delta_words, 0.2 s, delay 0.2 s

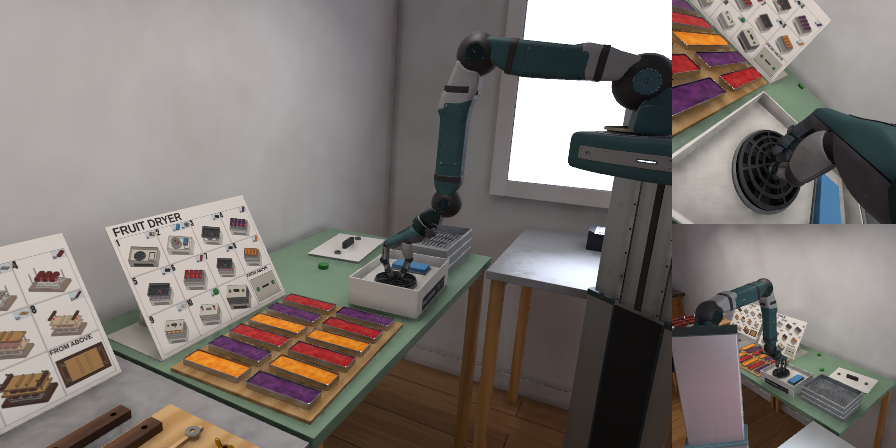R 171 467 1250, -3 100 -1, -89 -2 45, 10, tips 15 32 124, 23 56 126, 6 59 125. Base. Camera 548, 1 26 97, 100 -2 0

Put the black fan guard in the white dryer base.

R right 1 down 10 tipaway 0 close 10t501504499i499497499m500497499 B500500500
